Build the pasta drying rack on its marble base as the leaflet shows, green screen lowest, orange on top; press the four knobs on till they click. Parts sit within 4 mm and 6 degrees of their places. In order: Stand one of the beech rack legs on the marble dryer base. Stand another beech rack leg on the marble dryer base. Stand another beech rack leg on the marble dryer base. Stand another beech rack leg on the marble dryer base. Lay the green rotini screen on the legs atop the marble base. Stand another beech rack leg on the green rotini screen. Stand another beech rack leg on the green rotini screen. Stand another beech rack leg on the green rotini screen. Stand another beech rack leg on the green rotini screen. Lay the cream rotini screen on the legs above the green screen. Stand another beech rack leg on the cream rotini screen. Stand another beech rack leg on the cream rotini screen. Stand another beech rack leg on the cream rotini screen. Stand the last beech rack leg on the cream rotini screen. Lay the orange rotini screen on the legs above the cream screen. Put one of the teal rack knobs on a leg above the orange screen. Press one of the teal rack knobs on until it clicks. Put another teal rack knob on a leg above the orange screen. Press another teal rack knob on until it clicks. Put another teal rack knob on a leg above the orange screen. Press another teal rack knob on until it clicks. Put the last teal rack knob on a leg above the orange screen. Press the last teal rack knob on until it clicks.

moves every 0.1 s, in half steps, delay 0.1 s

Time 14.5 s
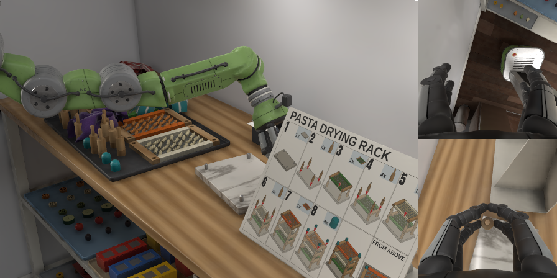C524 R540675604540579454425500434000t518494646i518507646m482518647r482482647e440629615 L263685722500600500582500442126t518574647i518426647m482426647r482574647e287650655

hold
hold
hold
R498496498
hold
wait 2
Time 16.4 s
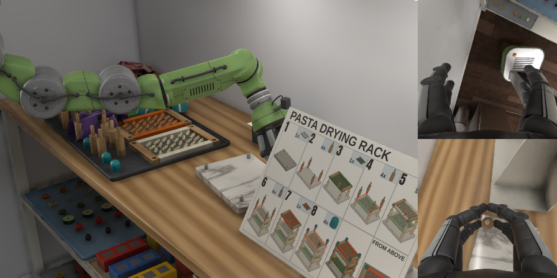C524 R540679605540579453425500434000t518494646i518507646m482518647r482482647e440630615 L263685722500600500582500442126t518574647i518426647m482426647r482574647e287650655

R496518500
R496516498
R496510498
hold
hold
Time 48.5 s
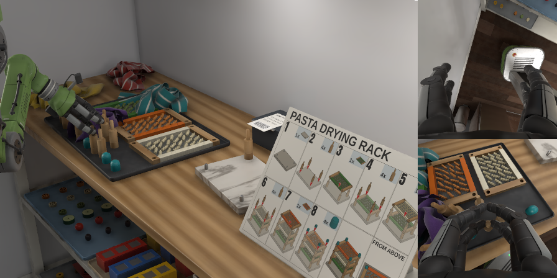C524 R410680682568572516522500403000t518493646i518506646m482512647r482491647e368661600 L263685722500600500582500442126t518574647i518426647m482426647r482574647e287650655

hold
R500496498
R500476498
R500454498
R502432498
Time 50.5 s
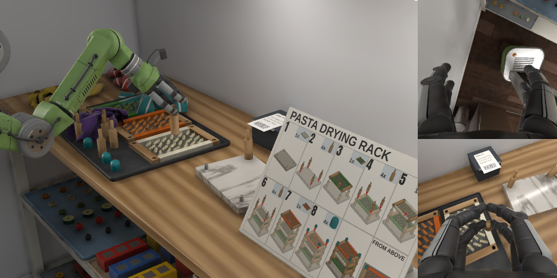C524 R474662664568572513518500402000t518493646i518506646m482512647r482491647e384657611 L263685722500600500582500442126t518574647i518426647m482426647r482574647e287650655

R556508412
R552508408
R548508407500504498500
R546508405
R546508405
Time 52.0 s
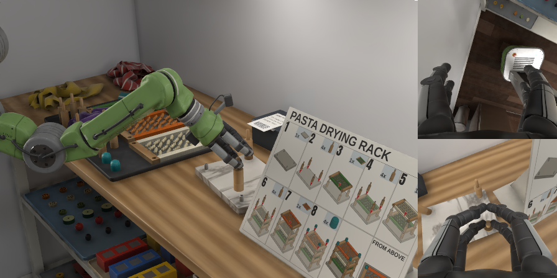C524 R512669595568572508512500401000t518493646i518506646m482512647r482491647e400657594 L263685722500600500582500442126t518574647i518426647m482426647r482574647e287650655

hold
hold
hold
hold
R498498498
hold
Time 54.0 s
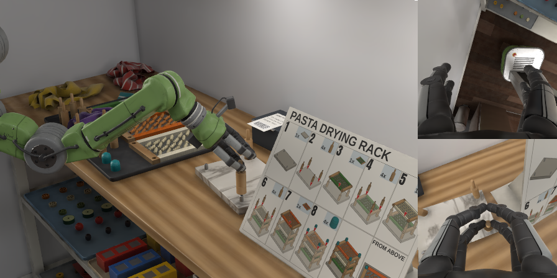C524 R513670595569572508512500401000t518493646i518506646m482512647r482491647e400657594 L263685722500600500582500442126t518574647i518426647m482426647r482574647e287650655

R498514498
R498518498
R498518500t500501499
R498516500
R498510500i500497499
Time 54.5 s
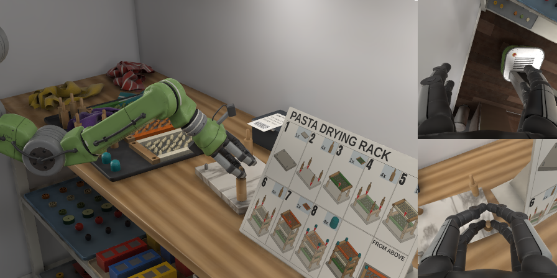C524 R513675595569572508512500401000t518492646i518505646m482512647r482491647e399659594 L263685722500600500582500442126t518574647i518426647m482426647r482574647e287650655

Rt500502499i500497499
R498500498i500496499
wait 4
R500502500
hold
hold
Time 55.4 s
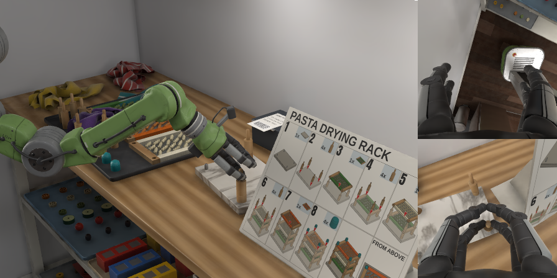C524 R513675594569572508512500401000t518492646i518505646m482512647r482491647e399659594 L263685722500600500582500442126t518574647i518426647m482426647r482574647e287650655

R500500498500498500500m500494498
Rt500498500i500502500m500498499r500502499
R500500498500498500500t500490501i500512501m500506500r500492500
R498496500500496500500t500485501i500518501m500511500r500486500
R498476500t500487501i500516501m500512500r500486500
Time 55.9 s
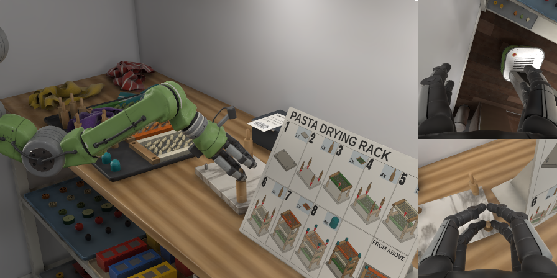C524 R513676594568572509513500401009t518486646i518511647m482515647r482487647e399659594 L263685722500600500582500442126t518574647i518426647m482426647r482574647e287650655

R498450500t500493500i500510500m500508500
R498424506
R497412518
R495430550500498500500e517466515 Le500502500
R495458580
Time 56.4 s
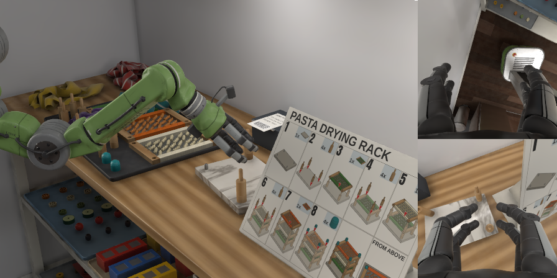C524 R513658600569572510515500401032t518476647i518524647m482525647r482475647e404652595 L263685722500600500582500442126t518574647i518426647m482426647r482574647e287650655

R494486599500496500500
R495500607500494500500
R491506605500494500500
R483508603
R470508600502496500500
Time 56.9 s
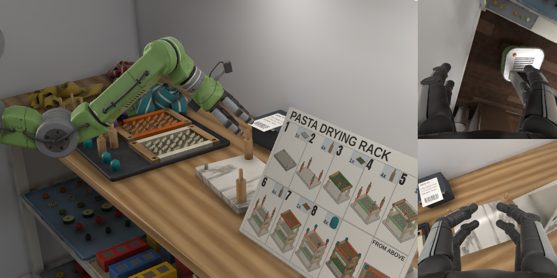C524 R511657625568572512518499402032t518476647i518524647m482525647r482475647e403651605 L263685722500600500582500442126t518574647i518426647m482426647r482574647e287651655

R458506595502494500500
R446506590500494500500
R437508584500494500500
R429508579502494500500
R423506573502494500500
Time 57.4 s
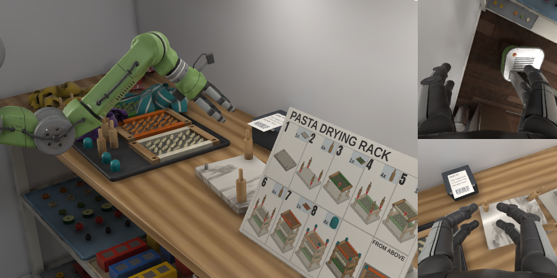C524 R495660653567572516523500403032t518476647i518524647m482525647r482475647e395654611 L263685722500600500582500442126t518574647i518426647m482426647r482574647e287651655

R418506567500494500500
R416506562500494500500
R414508560500494500500
R412506558500494502500
R411506556500496502500
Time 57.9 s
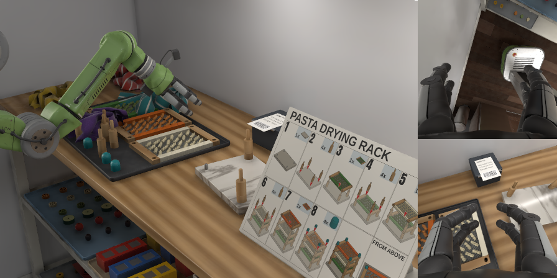C524 R474662669567572519528499404032t518476647i518524647m482525647r482475647e384657612 L263685722500600500582500442126t518574647i518426647m482426647r482574647e287651655

R412506558500496500500
R412508558502494500500
R411508556502494502500
R411508556500494502500
R411506556500494502500
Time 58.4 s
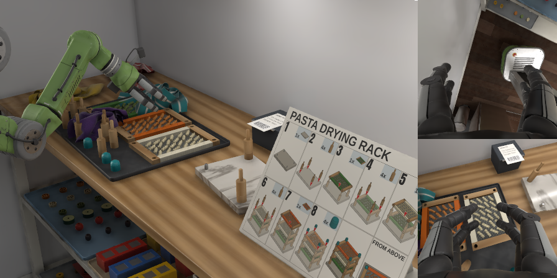C524 R450664685566572522532500405032t518476647i518524647m482525647r482475647e376658613 L263685722500600500582500442126t518574647i518426647m482426647r482574647e287651655

R412506558500494502500
R412506558500494500500
R411508556500496500500
R411508556500496502500
R412506558500494502500
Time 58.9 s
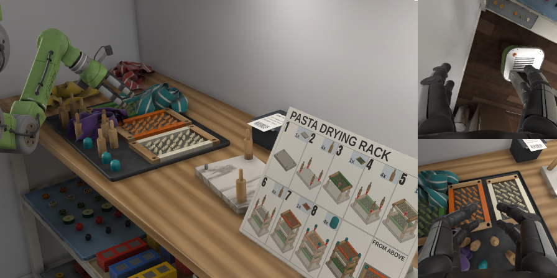C524 R425666701565572525536499407032t518476647i518524647m482525647r482475647e372656620 L263685722500600500582500442126t518574647i518426647m482426647r482574647e287651655

R411506556502494500500
R411506556502494500500
R411506556500494502500
R411506556500494502500
R411506556502494502500
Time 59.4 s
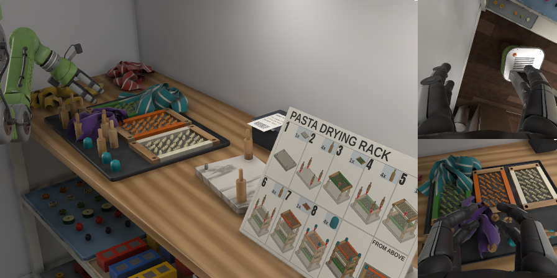C524 R400668718564572528540499408032t518476647i518524647m482525647r482475647e365653631 L263685722500600500582500442126t518574647i518426647m482426647r482574647e287651655

R415504552502494502500
R423504547500494502500
R440504536
R461502525502496500500
R483500511
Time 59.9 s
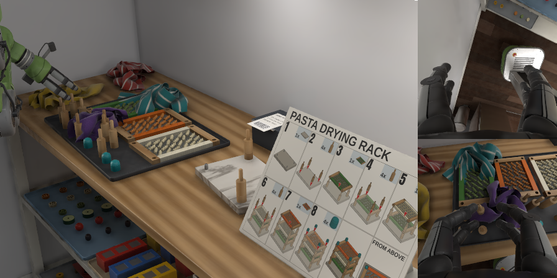C524 R380670731563572530544499410032t518476647i518524647m482525647r482475647e357649641 L263686722500600500582500442126t518574647i518426647m482426647r482574647e287651655

R496498500
hold
R502500498500500502500
R500500498
hold
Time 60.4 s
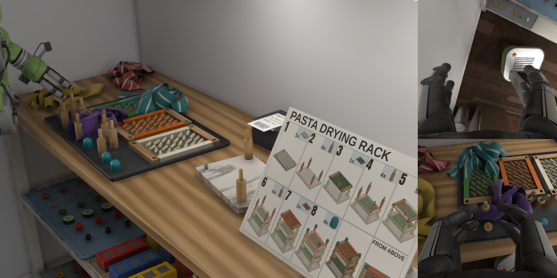C524 R379670732562572531544500410032t518476647i518524647m482525647r482475647e357648641 L263685722500600500582500442126t518574647i518426647m482426647r482574647e287651655

hold
hold
hold
R502498496
R504496496
hold
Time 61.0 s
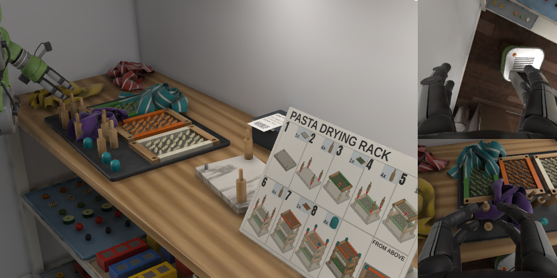C524 R379669732562572531544500410032t518476647i518524647m482525647r482475647e357649641 L263686722500600500582500442126t518574647i518426647m482426647r482574647e287651655

hold
R500500496
hold
R500500496t500503500i500497500m500497500r500503500
R500514496t500505500i500494500m500495500r500506500
R500530496t500505500m500495500
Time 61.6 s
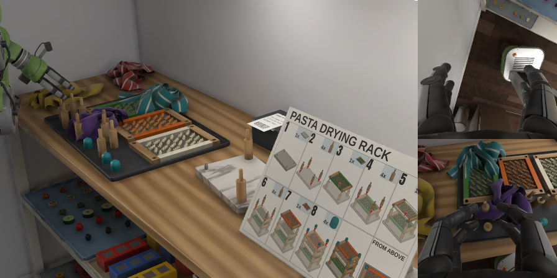C524 R379671731562572531544500410027t518479647i518522647m482522647r482478647e357649641 L263685722500600500582500442126t518574647i518426647m482426647r482574647e287651655

R500538498t500505500i500494500m500495500r500506500
R500536498t500505500i500494500m500495500r500506500
R502528496t500505500i500494500m500495500r500506500
R502516496t500505500i500494500m500495500r500506500
Rt500505500i500494500m500495500r500506500
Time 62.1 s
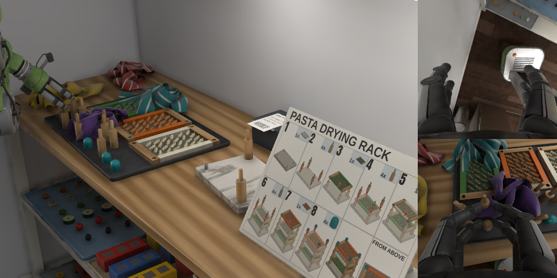C524 R379679731562572531544500410012t518486647i518514647m482516647r482486647e358653639 L263686722500600500582500442126t518574647i518426647m482426647r482574647e287651655

R500500498t500505500i500494500m500495500r500506500
Rt500505500i500494500m500495500r500506500
Rt500505500i500494500m500499500r500501499
Rt500501499i500497499m500496498r500505498
Rt500504498i500493496m500491496r500510496
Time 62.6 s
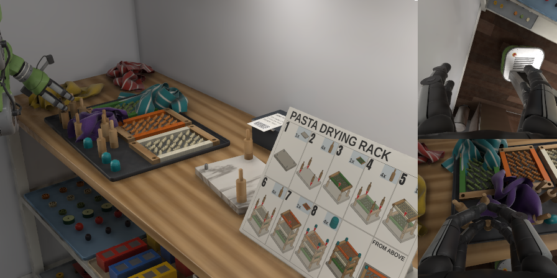C524 R379680731562572531544500410000t518493647i518507647m482513647r482489647e358653639 L263686722500600500582500442126t518574647i518426647m482426647r482574647e287651655

Rt500503498i500495497m500492497r500509497
Rt500502499m500493498r500507497
Ri500497498r500507497
Rt500502499
hold
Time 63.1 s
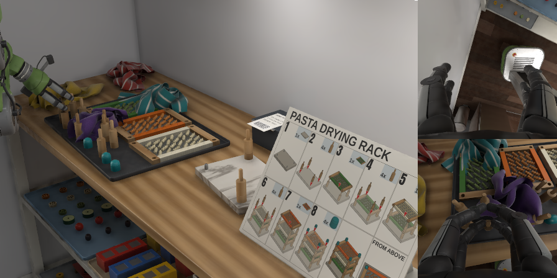C524 R379680731562572531544500410000t518493646i518506646m482512647r482490647e358653639 L263686722500600500582500442126t518574647i518426647m482426647r482574647e287651655

hold
R502482496
R502460496
R514442495
R533432490
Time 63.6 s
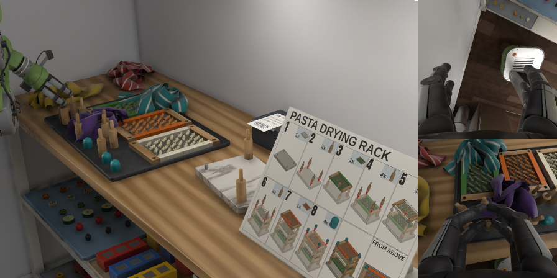C524 R381670731562572531545500410000t518493646i518506646m482512647r482490647e358650640 L263686722500600500582500442126t518574647i518426647m482426647r482574647e287651655

R561446482
R585472477
R597492474
R601498474
R601502474
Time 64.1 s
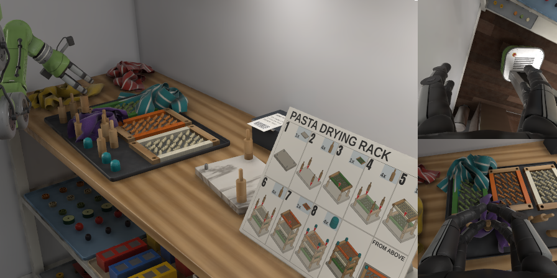C524 R402665726562572531545500411000t518493646i518506646m482512647r482490647e367651636 L263685722500600500582500442126t518574647i518426647m482426647r482574647e287650655

R601502474
R598500472
R598500470
R598500466
R596502460
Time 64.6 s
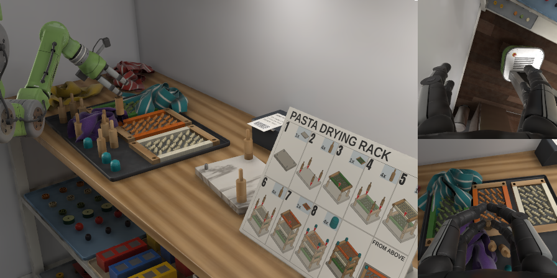C524 R433666718562572531545500410000t518493646i518506646m482512647r482490647e376654631 L263686722500600500582500442126t518574647i518426647m482426647r482574647e287651655

R591502452
R589502446
R584502438
R580500433
R573502425
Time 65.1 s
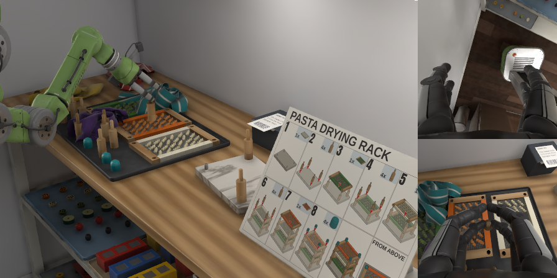C524 R454667704562572531545500411000t518493646i518506646m482512647r482490647e383656624 L263685722500600500582500442126t518574647i518426647m482426647r482574647e287650655

R567502420500500498500
R561500416
R556500412
R550500409
R546502407
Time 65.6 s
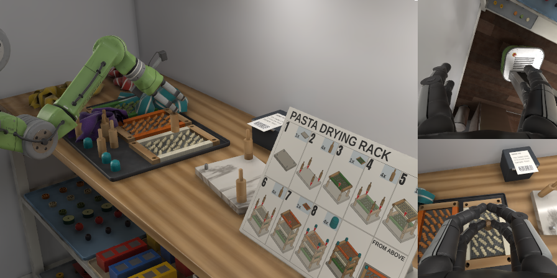C524 R471667681562572532545500411000t518493646i518506646m482512647r482490647e384659613 L263685722500600500582500442126t518574647i518426647m482426647r482574647e287650655

R544502405
R544502405
R544502405
R542502405
R540502409
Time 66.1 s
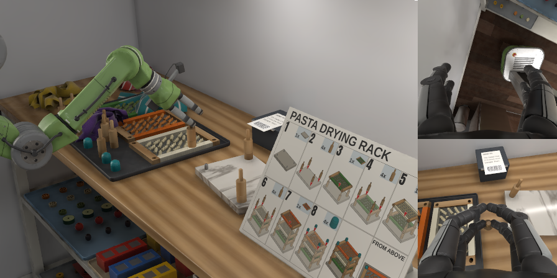C524 R483668655562572532545500411000t518493646i518506646m482512647r482490647e384660605 L263685722500600500582500442126t518574647i518426647m482426647r482574647e287651655

R539500413
R532500430
R521500451
R510500473
R503498490
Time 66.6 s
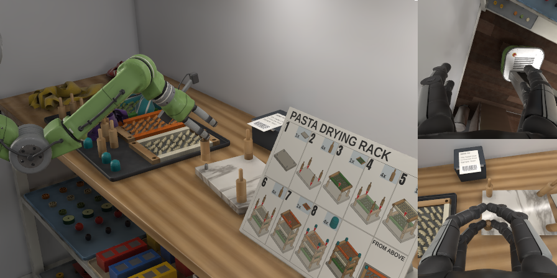C524 R491668639562572532545500411000t518493646i518506646m482512647r482490647e387660601 L263685722500600500582500442126t518574647i518426647m482426647r482574647e287651655

R500498496
hold
hold
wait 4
R496498500
hold
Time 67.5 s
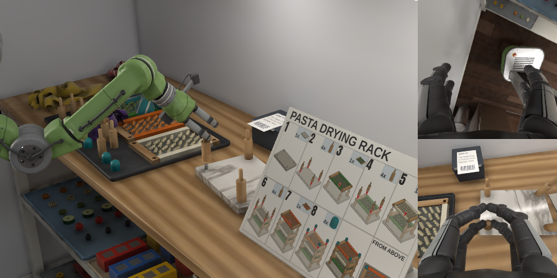C524 R491668639562572531545500411000t518493646i518506646m482512647r482490647e387660601 L263685722500600500582500442126t518574647i518426647m482426647r482574647e287651655

hold
R496502502496500500500
R496506504494500500500
R496510502
R498510500498500498500
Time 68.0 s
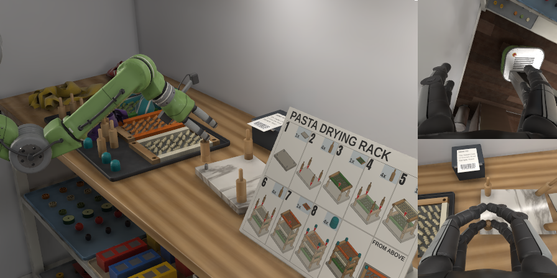C524 R490670640562573529545498411000t518493646i518506646m482512647r482490647e386660602 L263685722500600500582500442126t518574647i518426647m482426647r482574647e287651655

R498514498
R498518498500500500500
R498520498
R500518498
R498510498
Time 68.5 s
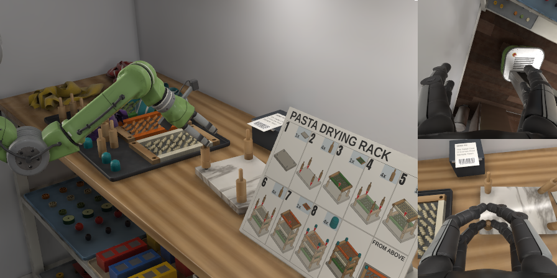C524 R490675639562573529545497411000t518493646i518506646m482512647r482490647e384662601 L263685722500600500582500442126t518574647i518426647m482426647r482574647e287651655

R498502498
hold
hold
R500500500500498500500t500495502i500503501m500500499r500499500
Rt500464507i500534506m500529504r500469505
R500500498500498500500t500439501i500565500m500562498r500436498
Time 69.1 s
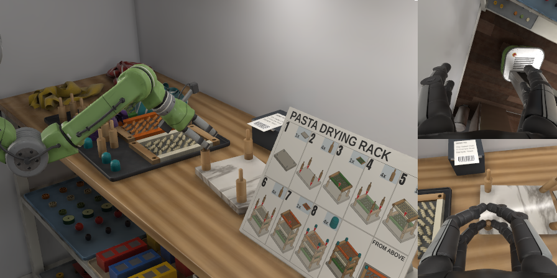C524 R490675640562573529545497411003t518489648i518508647m482514647r482489648e384662601 L263685722500600500582500442126t518574647i518426647m482426647r482574647e287651655

R500494498500496500500t500438493i500572491m500567491r500431491
R498474498t500457488
R498452500t500479491
R496428504t500491495
R491416515t500496497r500497498
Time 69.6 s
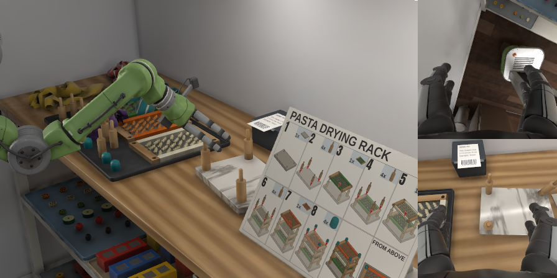C524 R490668640562573530547497412126t518416641i518584640m482584640r482417641e388659602 L263685722500600500582500442126t518574647i518426647m482426647r482574647e287651655

R475438542
R458470571500500502500t500501500
R451498585500500504500
R450516587498500504500t500501501
R450522589498498504500
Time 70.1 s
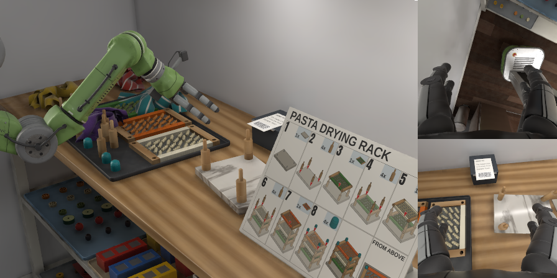C524 R481659656560574530547497412126t518415640i518585640m482585640r482415640e387656608 L263685722500600500582500442126t518574647i518426647m482426647r482574647e287651655

R452524589
R451524587500498504500
R450522587
R450524587500498504500
R450522587
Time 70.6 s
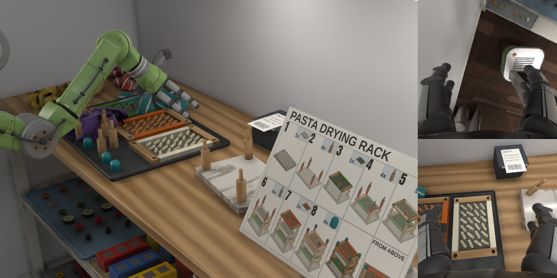C524 R466666683558576529548498412126t518414640i518585640m482585640r482414640e385657615 L263685722500600500582500442126t518574647i518426647m482426647r482574647e287651655

R449522585500498504500
R449522585
R451524587500496502500
R451522587500496504500
R451522587500496504500
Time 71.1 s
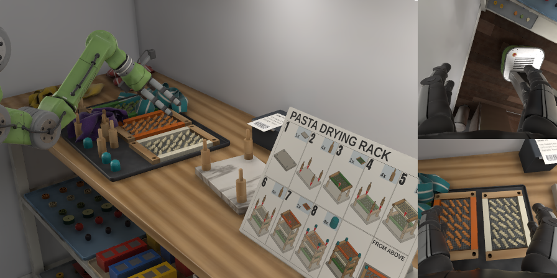C524 R453673708555578529549498413126t518414640i518585640m482585640r482414640e385655627 L263685722500600500582500442126t518574647i518426647m482426647r482574647e287651655

R450522587
R449522585500496502500
R451522587502496504500
R451522587502496504500
R451522587500496504500
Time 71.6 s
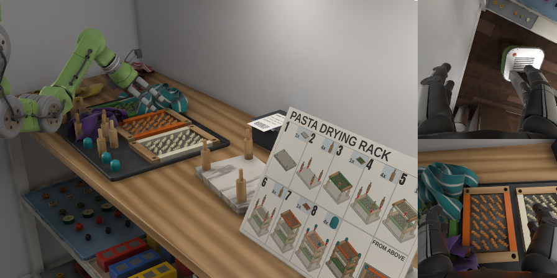C524 R440679730553580530551499414126t518414640i518585640m482585640r482414640e383651643 L263685722500600500582500442126t518574647i518426647m482426647r482574647e287651655

R451522587
R451522585502498504500
R453522581502496504500
R459518575500496504500
R470512556
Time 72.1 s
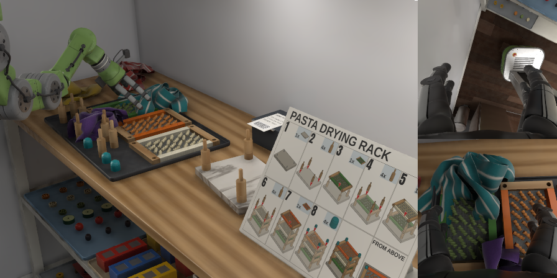C524 R427686754550581530553499415126t518414640i518585640m482585640r482414640e380640661 L263686722500600500582500442126t518574647i518426647m482426647r482574647e287651655

R480508537
R491504517502498502500
hold
R502498496
hold
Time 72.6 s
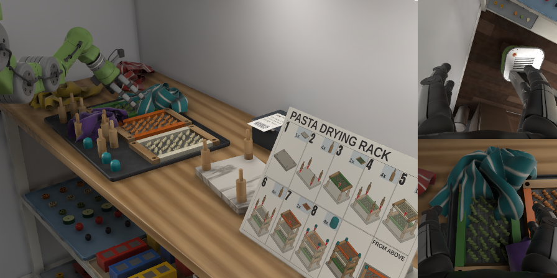C524 R423688761549582530553500415126t518414640i518585640m482585640r482414640e380636666 L263685722500600500582500442126t518574647i518426647m482426647r482574647e287650655

hold
hold
hold
R500498498
hold
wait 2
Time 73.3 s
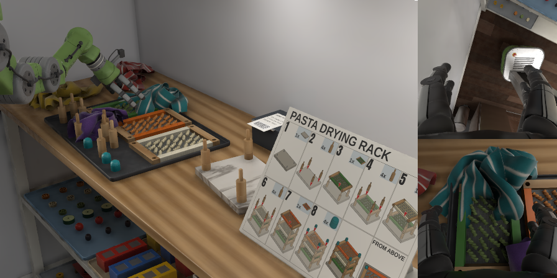C524 R423688762548582531553500415126t518414640i518585640m482585640r482414640e380636666 L263686722500600500582500442126t518574647i518426647m482426647r482574647e287650655

hold
R502498496
R504498494
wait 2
R500498498
hold
R500504498t500503501i500498501m500499500r500502501
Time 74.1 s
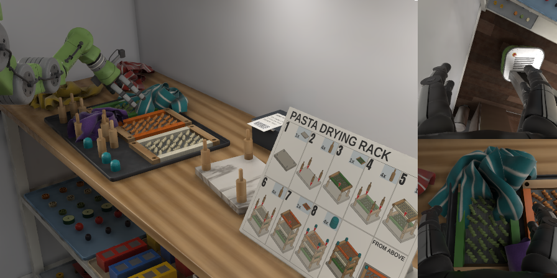C524 R423688761548582531553500415126t518414640i518585640m482585640r482415640e380636666 L263686722500600500582500442126t518574647i518426647m482426647r482574647e287650655

R500512496t500506503i500492504m500494503r500507504
R500520496t500502501i500498501m500500501r500501501
R498526496t500504502i500494503m500495503r500505503
R498524496t500498499i500502499m500501500r500498499
R500522496
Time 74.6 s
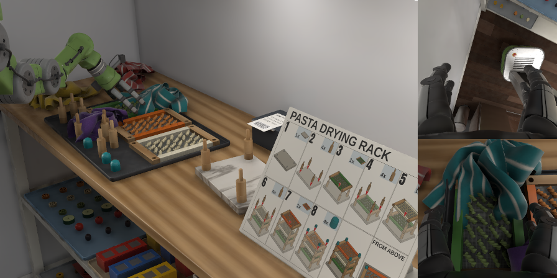C524 R423693761548582530553500415126t518419642i518580642m482581642r482419642e380637666 L263686722500600500582500442126t518574647i518426647m482426647r482574647e287651655

R502518496
R502510496i500502499
R500504496
hold
hold
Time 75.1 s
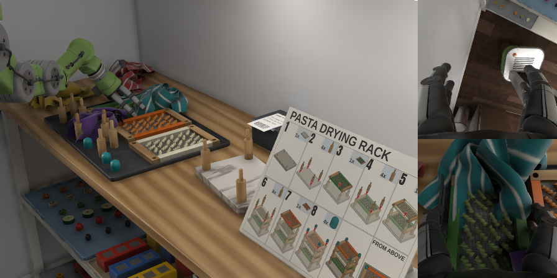C524 R423696761548582530553500415126t518417641i518583641m482584641r482415641e380638666 L263686722500600500582500442126t518574647i518426647m482426647r482574647e287651655

Rr500501501
hold
Rt500506504i500496503r500501500
Rt500512506i500490506
Rt500512505i500488505
Rt500509502i500488503r500499500
Ri500496501
Ri500497500
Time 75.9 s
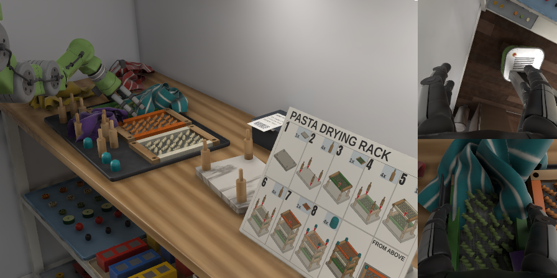C524 R423696761548582530553500415123t518431647i518570647m482584641r482415640e380638666 L263686722500600500582500442126t518574647i518426647m482426647r482574647e287650655

hold
Rt500495499i500493502m500494503r500508504
Rt500505502i500475504m500476508r500526509
Rt500522505i500454502m500454510r500547511
Rt500535504i500443494m500438507r500562507
Rt500528502i500458492m500438506r500562506
